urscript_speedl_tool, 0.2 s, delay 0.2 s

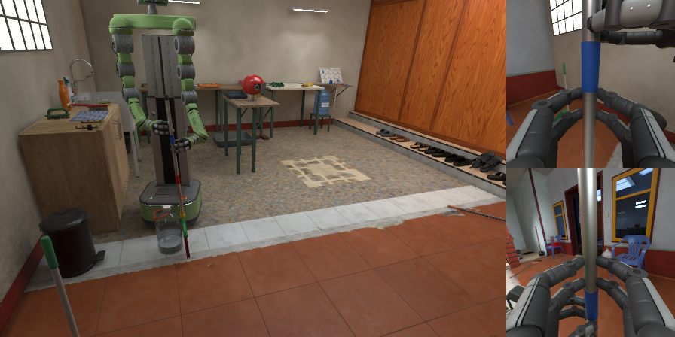R -480 445 1626, 84 -3 -55, -55 4 -84, 13, tips 18 -15 146, 18 14 146, -18 14 146, -18 -15 146. L -467 563 1628, -54 3 -84, -84 2 54, 14, tips 19 14 146, 18 -17 147, -18 -17 147, -18 14 145. Base. Camera 1347, 1 39 92, 100 -2 0

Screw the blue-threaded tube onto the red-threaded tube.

speedl(in_tool([0.000, 0.000, 0.000, 0.00, 0.00, 0.00]), a=5) # right
rq_move(254) # right
set_thumb([0.000, 0.000, 0.000]) # right
set_index([0.000, 0.000, 0.000]) # right
set_middle([0.000, 0.000, 0.000]) # right
set_ring([0.000, 0.000, 0.000]) # right
speedl(in_tool([0.002, 0.000, -0.001, 0.70, -0.04, 0.00]), a=5) # left
rq_move(254) # left
set_thumb([0.000, 0.005, 0.001]) # left
set_index([0.000, 0.000, 0.000]) # left
set_middle([0.000, -0.005, 0.003]) # left
set_ring([0.000, 0.004, 0.006]) # left
set_base([0.000, 0.000, 0.00])
